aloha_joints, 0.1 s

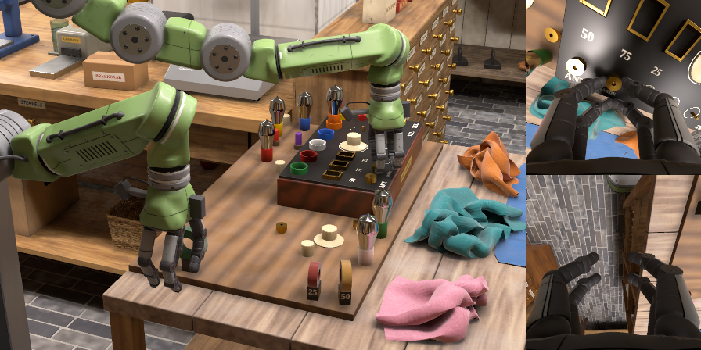R joints -2 -16 94 36 117 151 30, 503 -179 152, 0 0 -100, 0 100 0, 40, tips 18 -28 146, 18 28 146, -18 28 146, -18 -28 146. L joints 21 56 9 34 39 -117 -45, 674 422 103, 6 3 -100, -44 90 0, 15, tips 18 16 146, 18 -15 146, -18 -6 145, -18 5 146. Torso joints 739. Base. Camera 1036 -1121 821, -34 84 -43, 93 38 0
[0.360, 0.977, 0.162, 0.589, 0.674, -2.035, -0.793, 0.12, 0.018, 0.016, 0.146, 0.018, -0.015, 0.146, -0.018, -0.006, 0.145, -0.018, 0.005, 0.146, -0.042, -0.274, 1.636, 0.627, 2.049, 2.634, 0.520, 0.31, 0.018, -0.028, 0.146, 0.018, 0.028, 0.146, -0.018, 0.028, 0.146, -0.018, -0.028, 0.146, 0.739, 0.000, 0.000, 0.000]

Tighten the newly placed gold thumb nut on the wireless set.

[0.361, 0.981, 0.137, 0.621, 0.724, -2.061, -1.298, 0.00, 0.018, 0.003, 0.140, 0.018, 0.004, 0.137, -0.018, 0.014, 0.135, -0.018, -0.014, 0.135, -0.042, -0.275, 1.637, 0.628, 2.049, 2.634, 0.520, 0.32, 0.018, -0.028, 0.146, 0.018, 0.028, 0.147, -0.018, 0.028, 0.147, -0.018, -0.028, 0.147, 0.739, 0.000, 0.000, 0.000]
